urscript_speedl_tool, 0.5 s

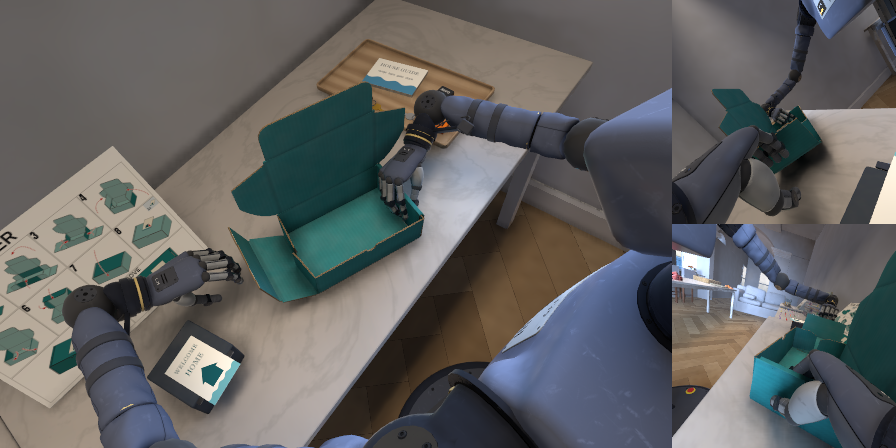R 51 773 509, 1 84 -54, -74 -36 -56, 3, tips 20 37 124, 20 56 127, 4 53 125, -12 51 121, -27 50 109. L -299 709 325, 42 88 23, -76 48 -43, 45, tips 15 -17 124, 21 -76 126, 4 -77 125, -12 -77 122, -27 -78 109. Base. Camera 811, -11 84 53, 99 13 0

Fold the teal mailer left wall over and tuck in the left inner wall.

speedl(in_tool([0.000, 0.000, 0.000, 0.00, 0.00, 0.00]), a=5) # right
rq_move(255) # right
set_thumb([0.000, 0.000, 0.000]) # right
set_index([0.000, 0.000, 0.000]) # right
set_middle([0.000, 0.000, 0.000]) # right
set_ring([0.000, 0.000, 0.000]) # right
set_little([0.000, 0.000, 0.000]) # right
speedl(in_tool([0.000, -0.117, 0.068, -0.33, 0.01, 0.00]), a=5) # left
rq_move(224) # left
set_thumb([0.002, -0.029, -0.007]) # left
set_index([0.000, 0.018, -0.003]) # left
set_middle([0.000, 0.011, -0.001]) # left
set_ring([0.000, 0.000, 0.000]) # left
set_little([0.000, 0.002, 0.000]) # left
set_base([0.000, 0.000, 0.000])
